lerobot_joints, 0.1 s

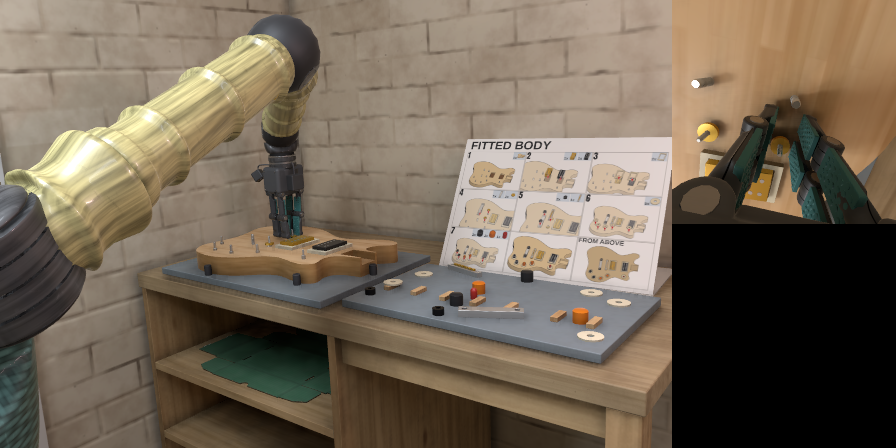R joints 116 5 47 63 -46 -71 -35, 918 38 963, 0 0 -100, 97 -26 0, 24. Torso joints 571. Camera -277 -815 1257, 84 51 -20, 50 -86 -6
{"j1.pos": 116.2, "j2.pos": 5.2, "j3.pos": 47.0, "j4.pos": 63.5, "j5.pos": -46.2, "j6.pos": -70.7, "j7.pos": -34.8, "grip.pos": 22, "t1.pos": 570.6}

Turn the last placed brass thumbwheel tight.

{"j1.pos": 114.8, "j2.pos": 7.3, "j3.pos": 51.5, "j4.pos": 64.9, "j5.pos": -50.9, "j6.pos": -72.4, "j7.pos": -60.2, "grip.pos": 22, "t1.pos": 570.2}
